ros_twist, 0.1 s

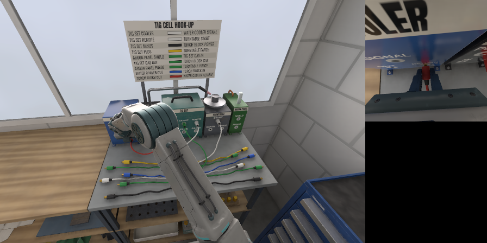R 689 305 56, 49 -3 -87, -5 -100 1, 17. Base. Head -11 37. Camera 8 134 654, 79 -15 -60, -18 -98 0

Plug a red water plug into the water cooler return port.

twist: {linear: {x: 0.018, y: -0.003, z: -0.004}, angular: {x: 0.01, y: -0.02, z: -0.01}}
gripper: {position: 0.000}
cmd_vel: {linear: {x: 0.000, y: 0.000}, angular: {z: 0.00}}
head: {pan: 0.00, tilt: 0.00}
